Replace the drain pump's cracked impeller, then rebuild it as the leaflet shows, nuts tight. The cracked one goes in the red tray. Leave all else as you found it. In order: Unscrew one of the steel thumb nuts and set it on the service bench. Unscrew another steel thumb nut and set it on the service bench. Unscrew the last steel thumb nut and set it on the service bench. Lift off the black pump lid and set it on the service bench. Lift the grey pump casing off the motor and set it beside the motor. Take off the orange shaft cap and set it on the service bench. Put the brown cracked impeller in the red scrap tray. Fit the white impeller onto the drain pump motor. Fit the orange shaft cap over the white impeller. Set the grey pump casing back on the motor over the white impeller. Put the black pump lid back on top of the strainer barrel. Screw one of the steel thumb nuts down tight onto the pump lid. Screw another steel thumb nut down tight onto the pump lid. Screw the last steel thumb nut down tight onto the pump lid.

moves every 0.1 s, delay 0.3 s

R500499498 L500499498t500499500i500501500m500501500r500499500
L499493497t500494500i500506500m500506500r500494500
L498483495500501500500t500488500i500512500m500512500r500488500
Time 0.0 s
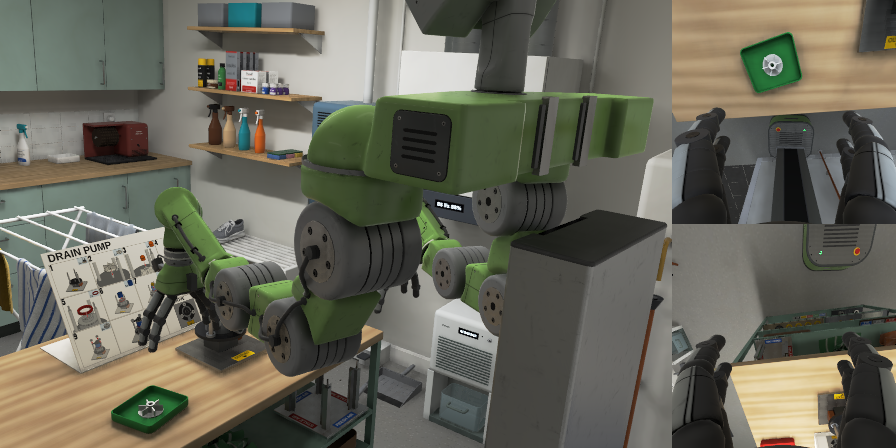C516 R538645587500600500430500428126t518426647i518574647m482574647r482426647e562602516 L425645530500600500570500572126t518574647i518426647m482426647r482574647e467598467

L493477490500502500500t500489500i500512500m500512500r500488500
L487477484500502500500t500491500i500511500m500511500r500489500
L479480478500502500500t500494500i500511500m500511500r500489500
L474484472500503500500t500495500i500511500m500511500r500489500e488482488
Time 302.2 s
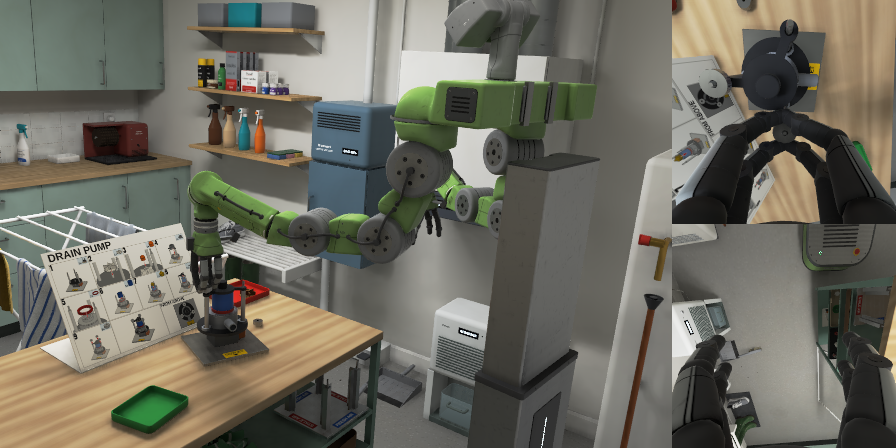C516 R577645724500600500430500428126t518426647i518574647m482574647r482426647e601601653 L423652611500600500535500406000t520502644i518496645m482498645r482504646e491601577

L501500498500556500500
L501500498500556500500
L501500498500555500500e499487501
L500500498500555500500e498493501
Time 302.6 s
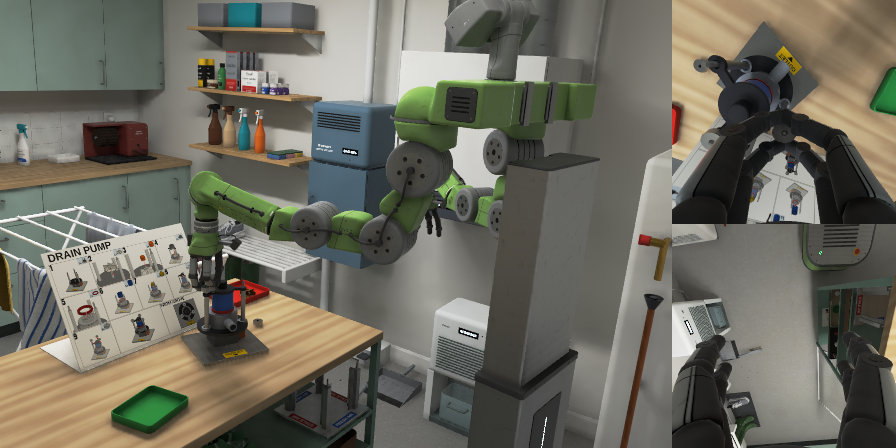C516 R577645724500600500430500428126t518426647i518574647m482574647r482426647e601601653 L423652611500600500454500411000t520501644i518495645m482498645r482504646e492598576

L500500498500555500500
L500499498500555500500e498499501
L500499498500556500500
Re499499501 L500500498500555500500e499501501
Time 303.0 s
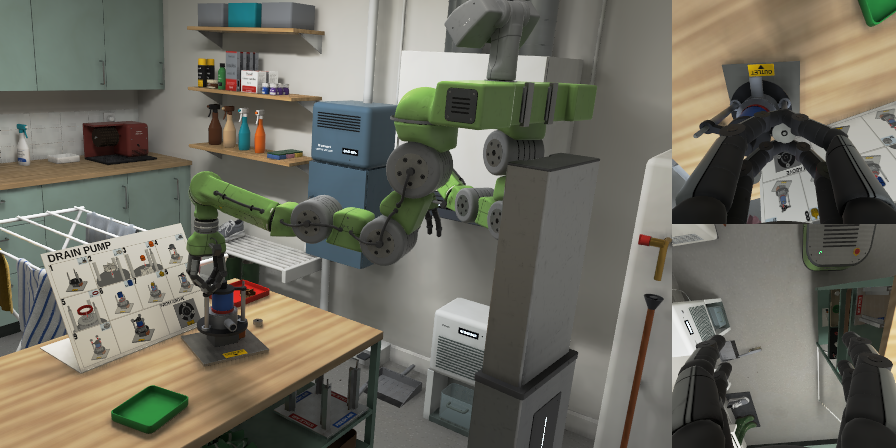C516 R577645724500600500430500428126t518426647i518574647m482574647r482426647e601601653 L423652611500600500404500473000t520501644i518495645m482498645r482504646e492595576

L500499498500555501500
L500499499500556501500
L500499499500555500500
L500499499500555500500
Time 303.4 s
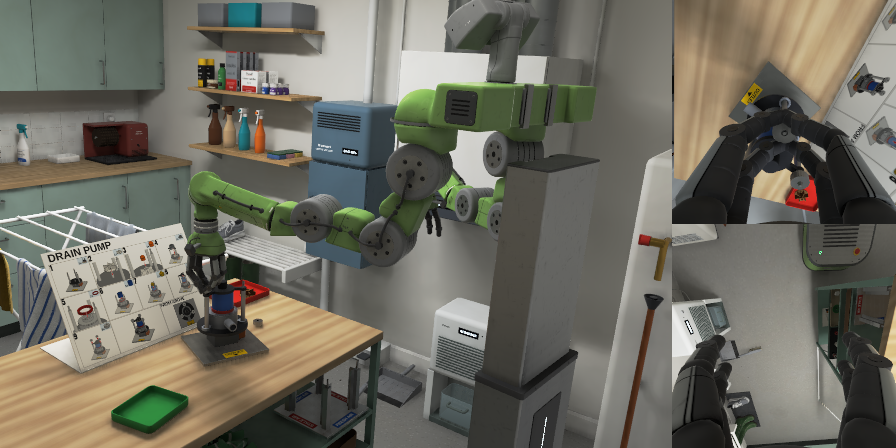C516 R577645724500600500430500428126t518426647i518574647m482574647r482426647e601601653 L423652611500600500415500553000t520501644i518496645m482499645r482505646e492595576

L500499499500556500500
L500499499500556501500
L500499499500555501500
L500499499500555500500
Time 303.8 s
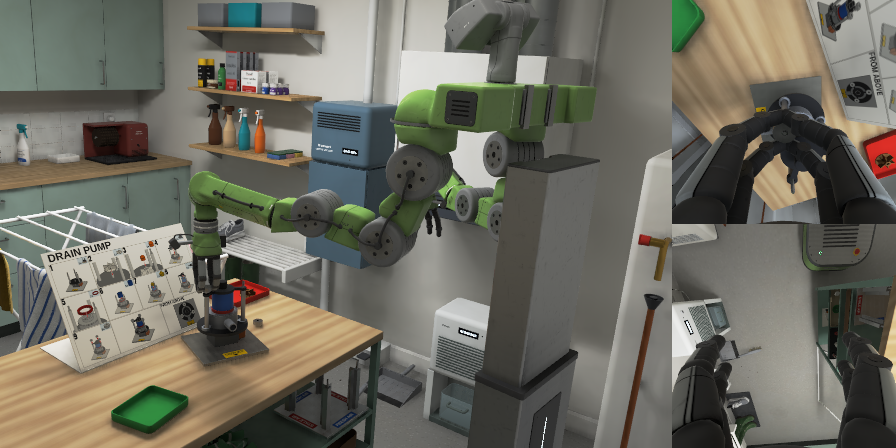C516 R577645724500600500430500428126t518426647i518574647m482574647r482426647e601601653 L423652611501600500482500598000t520502644i518496645m482499645r482505646e492591576

L500499500500556500500
L501499500501552500500
L501499499501532500500
L501499499500512500500
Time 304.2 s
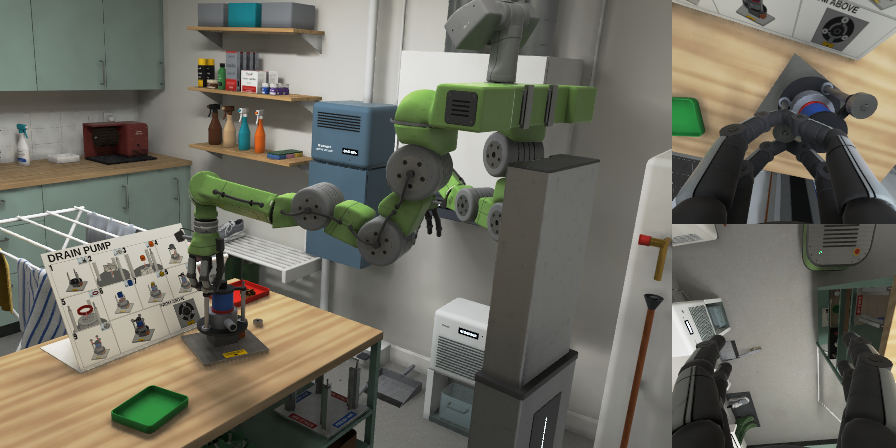C516 R577645724500600500430500428126t518426647i518574647m482574647r482426647e601601653 L423652611500600499568500574000t520502644i518496645m482499645r482505646e492587576

hold
hold
hold
Lt499494497i500512494m500511494r500485493
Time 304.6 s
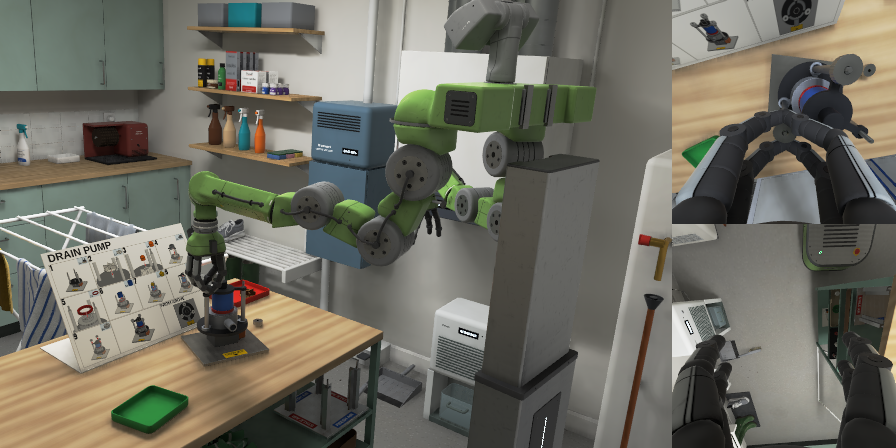C516 R577645724500600500430500428126t518426647i518574647m482574647r482426647e601601653 L423652611500600500581500559000t520502644i518496645m482499645r482505646e492587576

Lt499496498i500510495m500509495r500487494
Re499499501 L501498500500501500500t499503500i500502498m500500498r500496497e499505501
Re499498501 L501498500500489500500t499510502i500492501m500490501r500506500e499509501
L501498499500468500500t499513502i500489501m500487501r500510500
L501498499500453500500t499512502i500488502m500487502r500512501
L501499499500449500500i500491501m500491501r500510501
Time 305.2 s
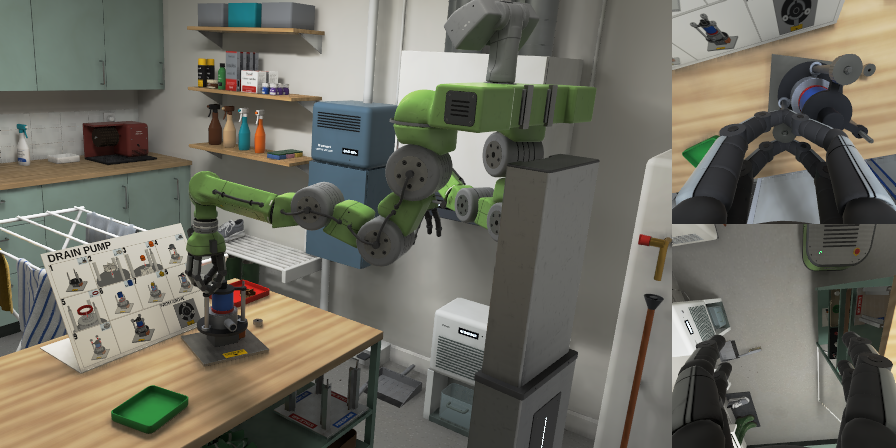C516 R577645724500600500430500428126t518426647i518574647m482574647r482426647e601600653 L423652611500600499580500560000t520503644i518496645m482498645r482504646e492589576

L501500499500448501500t500501500i500497501m500497501
L501500499500448501500t500499500r500501500
L501500499500448500500i500502500m500501500r500498500
Re499499501 L501499499500448500500e497505501
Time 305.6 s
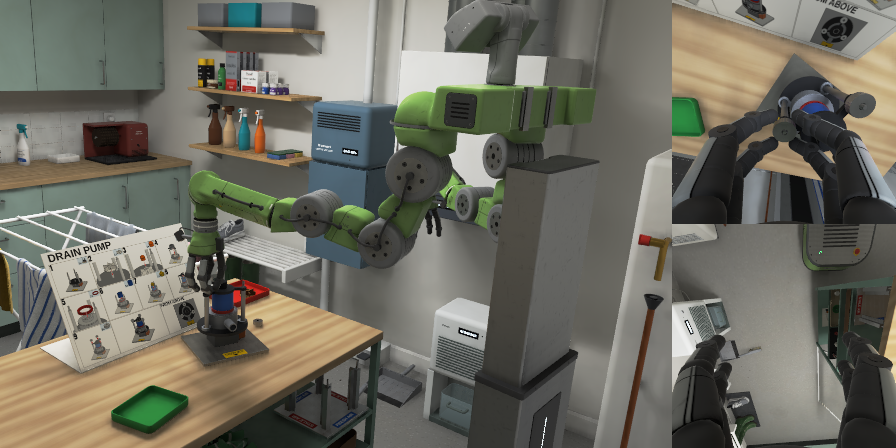C516 R577645724500600500430500428126t518426647i518574647m482574647r482426647e601600653 L423652611500600500524500597017t519516647i518484647m482484646r482516647e492594576

L501499499500448500500
L501500500500448500500
L501499500500448500500
L501499499500447500500
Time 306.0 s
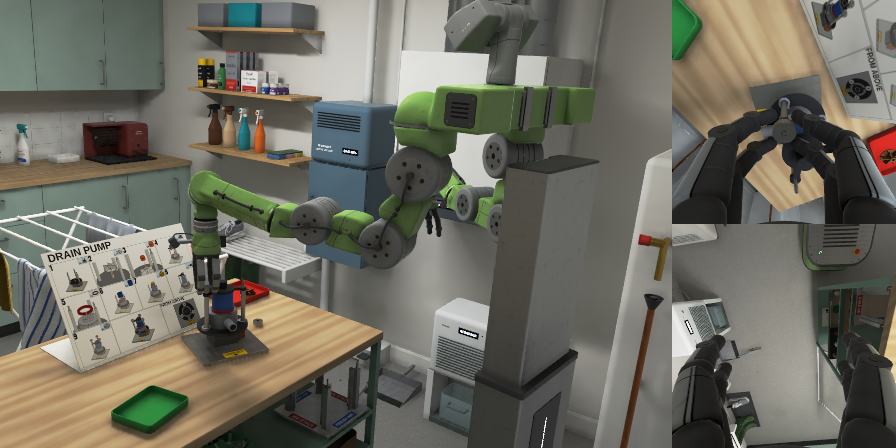C516 R577645724500600500430500428126t518426647i518574647m482574647r482426647e601600653 L423652611500600500449500586014t519515647i518485647m482484647r482516647e492597576

L501499499500448500500
L501500499500448500500
L501499499500448500500
L501499499500448500500
